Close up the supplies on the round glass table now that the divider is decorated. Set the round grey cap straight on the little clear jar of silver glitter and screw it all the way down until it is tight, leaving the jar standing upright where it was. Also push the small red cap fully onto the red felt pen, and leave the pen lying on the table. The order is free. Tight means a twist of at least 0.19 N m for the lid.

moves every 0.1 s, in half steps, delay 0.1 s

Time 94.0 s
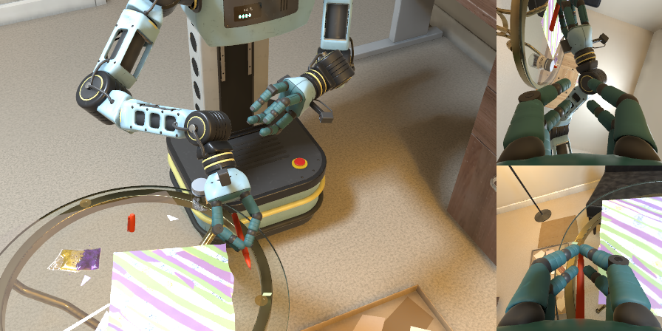C544 R496722432532559426405519474000t519494630i519507631m481514631r481491631e421707519 L505701492427505431515404477023t519519631i519480631m481480631r481519631e554738594

R502468551528490464500
R503472553528490464500
R503472553529490466500
R502472554529490466500
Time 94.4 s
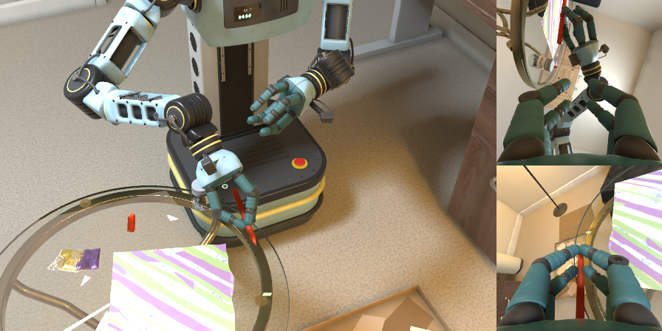C544 R497716441549562438413543474000t519494630i519507631m481513631r481491631e415705521 L505701492427505431515404477023t519519631i519480631m481480631r481519631e554739594

R502474554528490464500
R504474554528488464500
R503476553528488464500
R503474553529488466500t500502499
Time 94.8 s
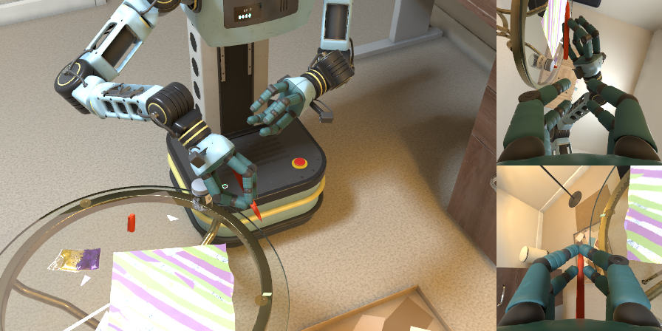C544 R497712450565559452426564479000t519494630i519507631m481513631r481491631e409704525 L505701492427505431515404477023t519519631i519480631m481480631r481519631e554739594

R502476554529490466500
R504476554528490464500
R504476554527490465500i500497498e478502526
R505476552527490465500
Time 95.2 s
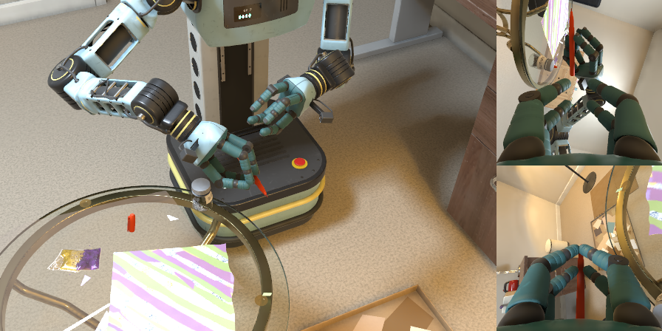C544 R498708460579551466442581487000t519494630i519507631m481513631r481491631e404704529 L505701492427505431515404477023t519519631i519480631m481480631r481519631e554739594

R506478549526490468500
R510484544523490472500
R514490538516492480500
R516492530511496487500
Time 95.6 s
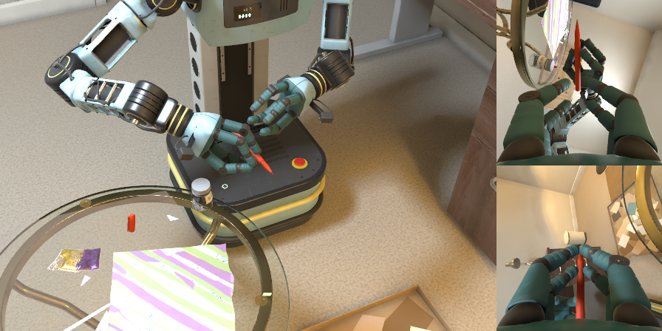C544 R500704468589539477459591497000t519494630i519507630m481513631r481491631e401706534 L505701492427505431515404477023t519519631i519480631m481480631r481519631e554738594

R512496518
hold
hold
hold
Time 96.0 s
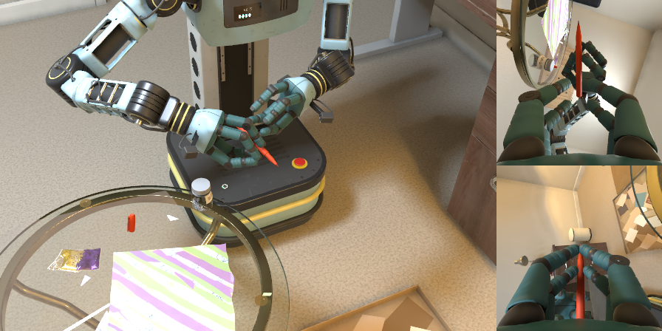C544 R501703471591537479463593500000t519494630i519507630m481513631r481491631e401707535 L505701492427505431515404477023t519519631i519480631m481480631r481519631e554738594

L485500490500502500500e510494485
L472502478501504502500e519488472
L467502472e519486464
L471502475e515486469
L475500479500502500500e511486474
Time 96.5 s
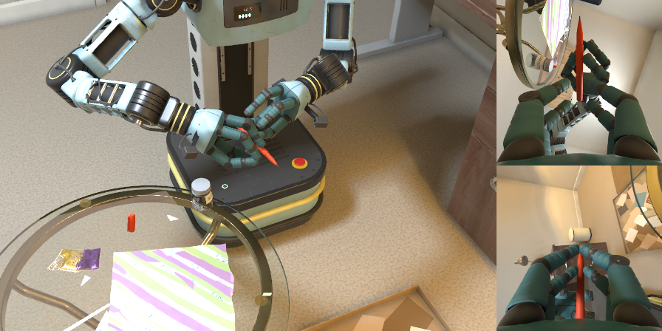C544 R501703471591537479462593500000t519494630i519507630m481513631r481491631e402707535 L501701489426505433515404476023t519520631i519480631m481480631r481519631e556737590

L477500483e508488477
L486500487e505492484
L493500495
hold
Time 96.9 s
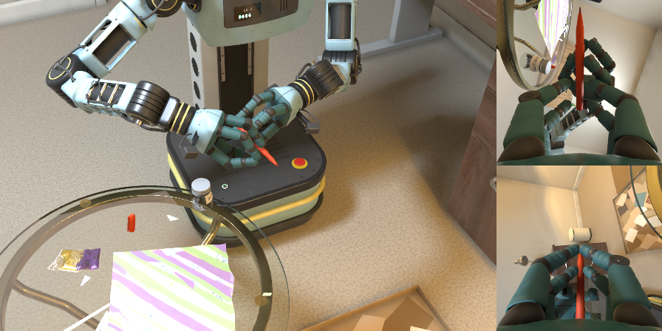C544 R501703471591537479462593500000t519494630i519507630m481513631r481491631e402707535 L497701485426505433515404476023t519519631i519480631m481480631r481519631e558735586

hold
Lt500495500i500506500m500505500r500494500
hold
Lt500495500m500505500
Lt500495500i500506500m500505500r500494500
